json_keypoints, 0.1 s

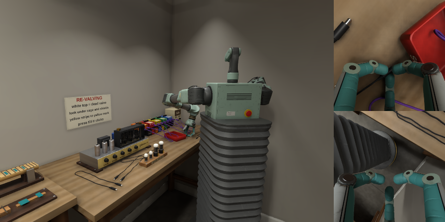R 406 -116 121, -26 23 -94, 71 -62 -34, 19, tips 0 -18 132, 15 9 133, -15 9 133. L 438 171 2, -19 32 -93, -48 79 37, 9, tips 0 15 131, 11 -5 132, -10 -5 132. Base. Camera -1002 527 482, 98 -12 -17, -12 -99 1
{"right": {"points": [436.7, -143.1, 233.3, 391.8, -103.9, 127.4, 419.6, -128.4, 113.8], "thumb": [0.0, -17.8, 132.3], "index": [15.4, 8.8, 132.7], "middle": [-15.2, 8.9, 132.7]}, "left": {"points": [460.4, 132.0, 113.6, 430.5, 182.2, 7.8, 444.6, 159.1, -3.1], "thumb": [0.0, 14.6, 131.1], "index": [10.7, -5.4, 131.7], "middle": [-10.3, -4.7, 131.9]}, "base": [0.0, 0.0, 0.000]}

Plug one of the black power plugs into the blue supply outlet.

{"right": {"points": [436.7, -143.5, 233.3, 391.6, -104.0, 127.4, 419.7, -128.7, 113.8], "index": [15.7, 8.8, 132.9], "middle": [-15.4, 9.1, 132.9]}, "left": {"points": [445.1, 114.9, 112.3, 413.3, 158.9, 4.8, 424.3, 144.0, -2.7], "thumb": [0.0, 7.6, 128.1], "index": [1.3, -0.4, 125.1], "middle": [-0.8, -0.1, 125.4]}}
